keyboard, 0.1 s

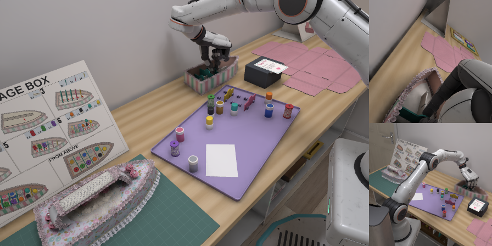R 103 511 990, 9 99 6, 83 -11 55, 0, tips 21 54 176, 23 77 179, 9 64 89, -14 61 80, -31 59 73. Base. Camera 570, -3 64 77, 100 5 0

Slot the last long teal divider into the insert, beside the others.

> thumb 0 -4 0 index 0 6 0 middle 0 -1 2 ring 1 -1 2 little -1 -1 2
